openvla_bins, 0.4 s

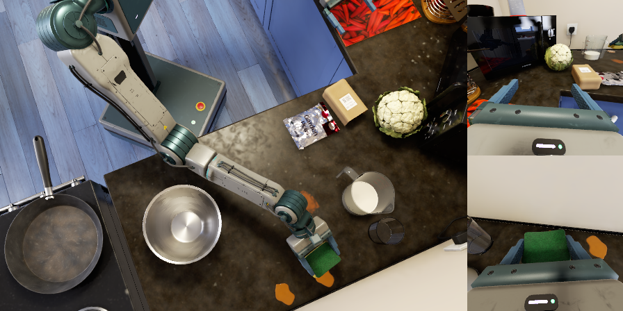R 252 296 1131, 49 78 39, -80 58 -15, 83. L 388 -431 1268, 59 81 0, -81 59 1, 110. Camera 1243, 0 -24 -97

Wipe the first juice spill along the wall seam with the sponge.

130 133 129 128 128 128 190 128 128 128 128 128 128 255
